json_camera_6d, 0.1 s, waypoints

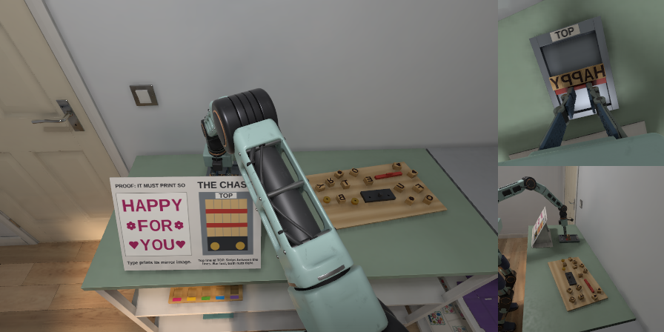R -103 57 963, 1 62 79, 100 2 -3, 27. Base. Camera 1567, 0 -71 -71
{"arm": {"position": [-0.103, 0.057, 0.963], "rotation": [0.035, -0.787, 0.616, 0.999, 0.023, -0.028], "gripper": 0.027}, "base": [0.000, 0.000, 0.000]}

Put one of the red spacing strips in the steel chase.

{"arm": {"position": [-0.102, 0.035, 0.984], "rotation": [0.026, -0.789, 0.614, 1.000, 0.016, -0.022], "gripper": 0.020}, "base": [0.000, 0.000, 0.000]}
